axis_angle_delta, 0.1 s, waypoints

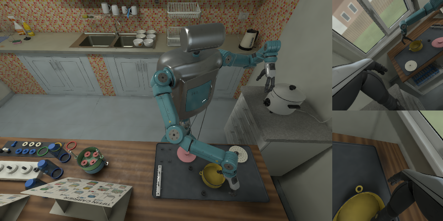R 586 -154 106, -30 0 -95, 95 -1 -30, 96, tips 15 -12 123, 21 106 124, 4 106 125. L 319 340 402, 0 0 -100, -88 48 0, 96, tips 15 12 123, 21 -106 124, 4 -106 125. Base. Camera 636 -568 991, -57 35 -74, 53 85 0

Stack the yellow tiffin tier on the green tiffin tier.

right position: -0.1 0.1 -1.5; gripper: 7.9; thumb: 0.0 1.6 0.2; index: 0.0 -1.0 0.1; middle: 0.0 -1.0 0.0
left position: 0.0 0.0 0.0; rotation: 0.46 -0.62 0.64 0.3
base: 0.0 0.0 0.0
